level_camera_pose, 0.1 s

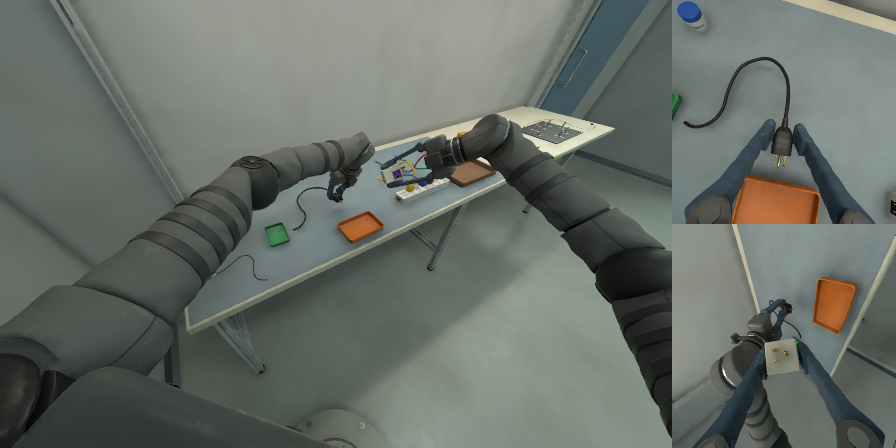R 157 345 570, -73 58 36, 37 78 -50, 38. L -4 507 703, -26 88 39, 81 -1 58, 27. Camera 589, 0 69 72, 100 0 0
R539586392427558536537578450038 L499627426474588539581499558027

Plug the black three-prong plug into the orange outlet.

R534583391435559547540580455028 L499616418478594526573499568018
